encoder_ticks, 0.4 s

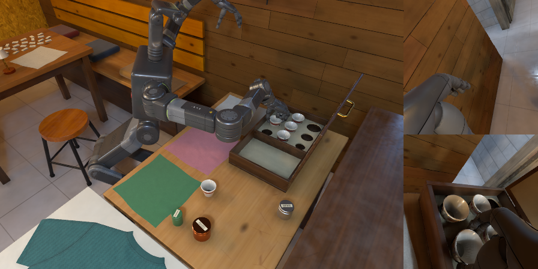R joints 101 37 -93 97 -122 69 -116, 604 -129 57, 0 0 -100, 100 5 0, 49, tips 14 14 124, 24 79 125, 6 78 125, -10 41 60, -21 40 54. L joints 148 67 -91 108 98 -98 41, 420 320 350, 0 0 -100, -100 0 0, 96, tips 15 12 123, 21 -106 124, 4 -106 125, -13 -107 122, -28 -104 102. Torso joints 187. Base. Camera 210 -1150 899, 2 75 -67, 100 -5 -2
3194,2464,985,3147,663,2829,732,49,14,14,124,24,79,125,6,78,125,-10,41,60,-21,40,54,3734,2813,1009,3278,3159,934,2520,96,15,12,123,21,-106,124,4,-106,125,-13,-107,122,-28,-104,102,187,0,0,2048

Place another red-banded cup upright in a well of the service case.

3194,2468,985,3150,662,2828,732,34,14,20,124,24,77,125,7,74,124,-10,41,59,-21,40,54,3734,2813,1009,3278,3159,934,2520,96,15,12,123,21,-106,124,4,-106,125,-13,-107,122,-28,-104,102,187,0,0,2048
